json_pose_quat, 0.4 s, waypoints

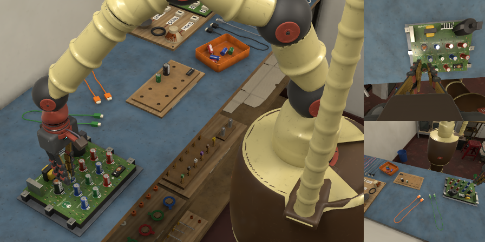R 576 285 900, 1 0 -100, -15 -99 0, 16. Camera -86 982 1961, 31 -66 -69, -90 -44 1
{"arm": {"position": [0.576, 0.285, 0.900], "rotation": [0.001, 0.997, -0.076, 0.005], "gripper": 0.016}}

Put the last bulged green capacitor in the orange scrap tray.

{"arm": {"position": [0.551, 0.146, 0.902], "rotation": [0.003, 0.973, -0.229, 0.000], "gripper": 0.000}}
